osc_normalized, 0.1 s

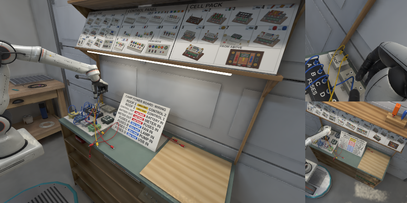R 648 -24 197, 0 6 -100, 84 55 4, 10, tips 24 44 154, 25 89 157, 9 61 105, -14 57 93, -30 55 85. Base. Camera -6 -978 662, 78 48 -40, 55 -83 6

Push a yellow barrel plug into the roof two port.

[-0.127, -0.084, 0.016, -0.102, 0.015, 0.081, 0.86, 0.000, 0.000, 0.000, 0.000, 0.000, 0.000, 0.000, 0.000, 0.000, 0.000, 0.000, 0.000, 0.000, 0.000, 0.000, 0.000, 0.000, 0.000]
